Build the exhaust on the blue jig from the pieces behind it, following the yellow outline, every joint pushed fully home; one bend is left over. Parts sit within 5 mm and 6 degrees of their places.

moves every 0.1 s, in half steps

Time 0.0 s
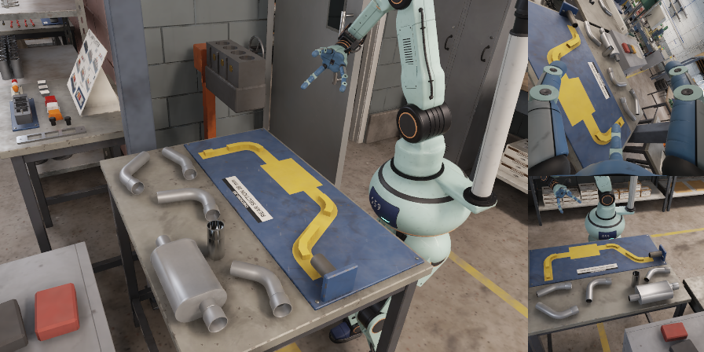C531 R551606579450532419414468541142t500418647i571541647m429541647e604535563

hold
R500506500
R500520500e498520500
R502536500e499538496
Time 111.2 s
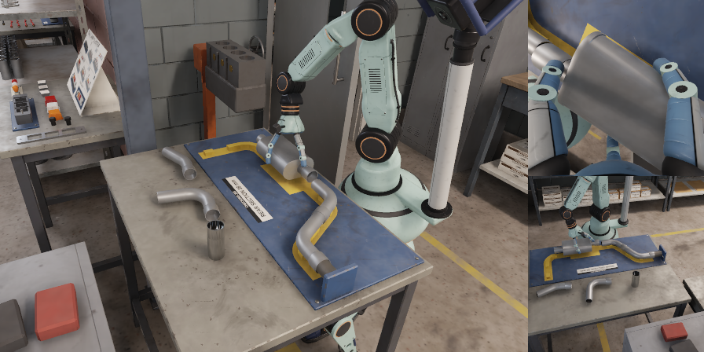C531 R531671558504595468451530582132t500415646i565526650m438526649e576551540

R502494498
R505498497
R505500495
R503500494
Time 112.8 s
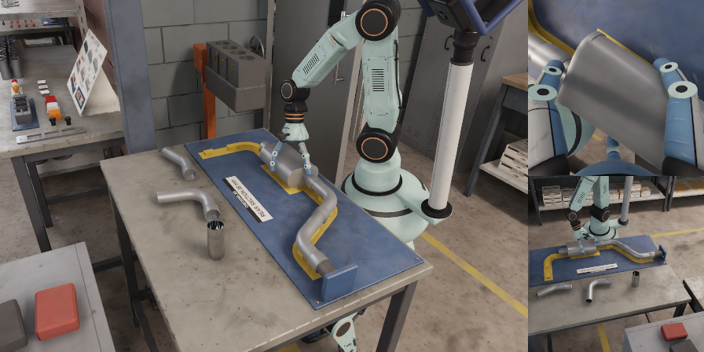C531 R534675551504595468450529582132t500416646i565526650m438526649e578550539

R507494491
R507492491t500502501
R505492491t500505503
R505494491t500508504
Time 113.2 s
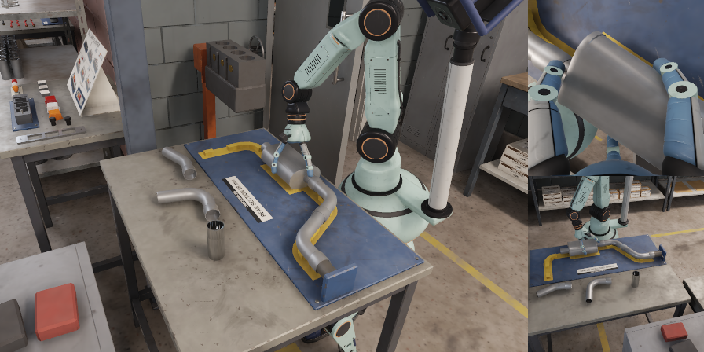C531 R536675549504595468451529582132t500417647i565527650m438526649e580550538

R505494491
R505494491t500498498
R505494493t500494496
R505494495t500491495
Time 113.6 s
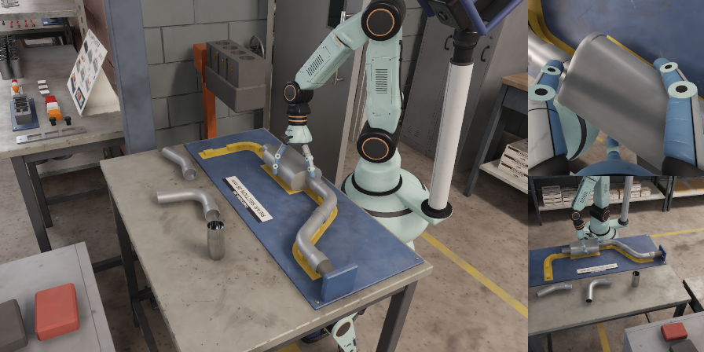C531 R537675547504595468451530582134t500413644i565526650m438526649e581550537

Rt500495498
Rt500503502
Rt500507503
R500500500500500500500t500504502i470489503m528490502
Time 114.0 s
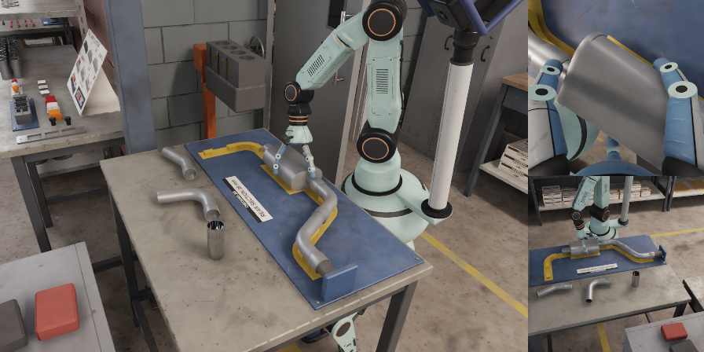C531 R537675547504595469450529582133t500415645i565526650m437526649e582550537

Rt500498499i490498502m510498502
Rt500494498i501501501m499501501
Rt500495498m499502501
hold
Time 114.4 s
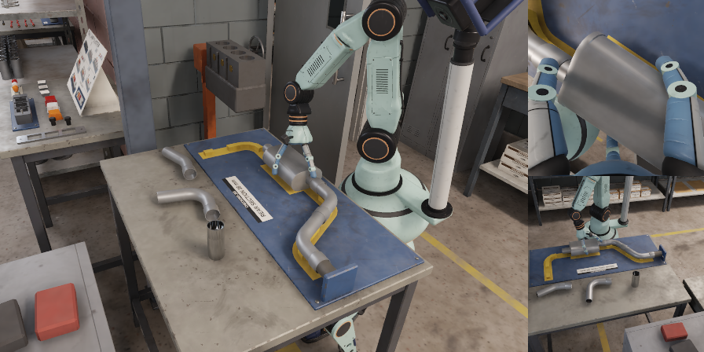C531 R537675547504595469451529582142t500409643i569528649m433527649e582550537

Ri498500501
R500498500
R501482506i497500501m504499501
R500462512i496499501m505499501
R500444516
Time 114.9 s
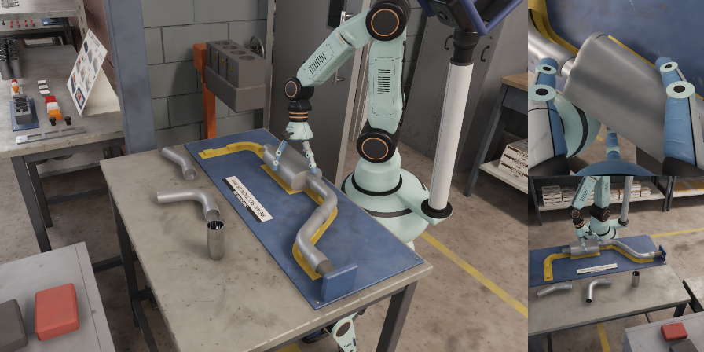C531 R537671549504595469451529582140t500409643i568528650m435527650e585549535

R497434518i497499501m504500501
R498440516t500501500i500502499m498503500
R498452512t500505502i503508498m494508498
R499472508t500506502i504510497m493510497
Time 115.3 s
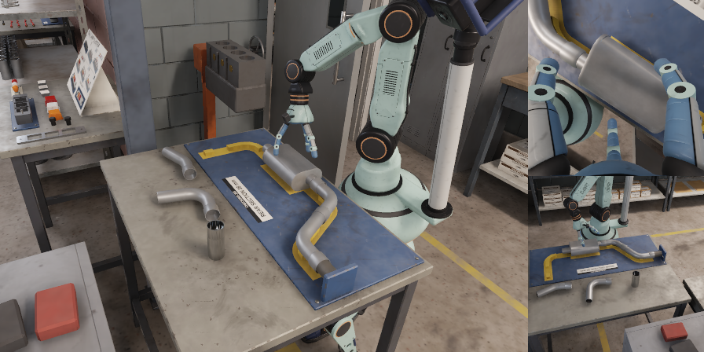C531 R536658552504595469450529582140t500411644i566530650m435530650e592549531

Rt500506502i504509497m495509497
Rt500504502i503506498m497507498
Ri502504499m498504499
hold
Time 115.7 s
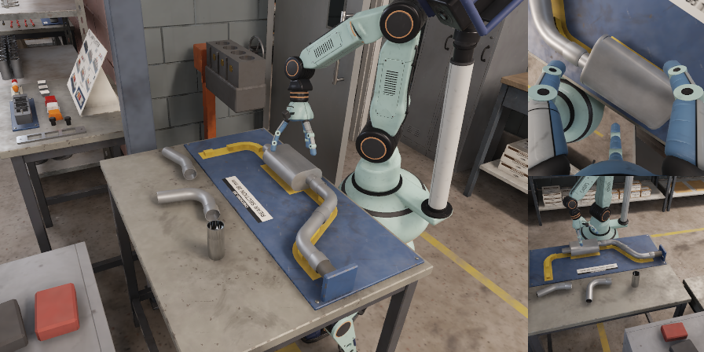C531 R536657552504595469450529582142t500417646i571540647m429540647e593549531

Rm499501500
Rt500501500i500501500
R498502500
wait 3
B500499500
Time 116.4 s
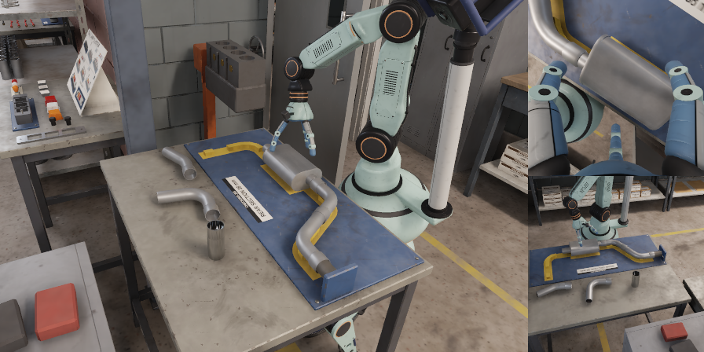C531 R536658552504595469450529582142t500418647i571541647m429541647e592549531

B498497500
B495493500
B493488500
R500500502 B491484500
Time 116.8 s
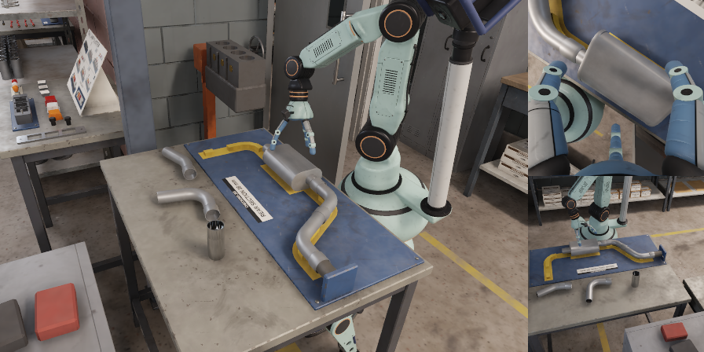C531 R536658555504595469450529582142t500418647i571541647m429541647e592549534

B489481500
B487478500
B485475499
B484472499
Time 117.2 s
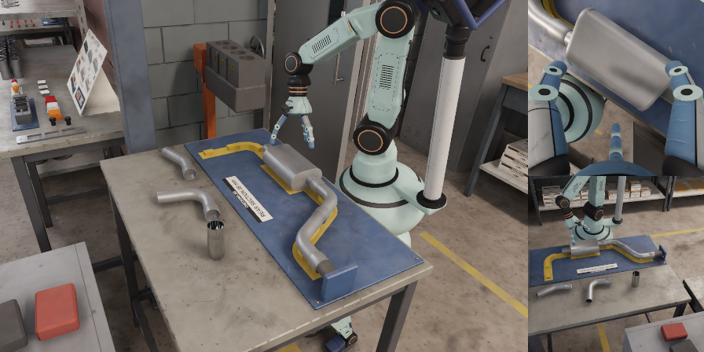C531 R536658566504595469451529582142t500418647i571541647m429541647e593549545

B482469500
B481467500
B480465500
B479464499
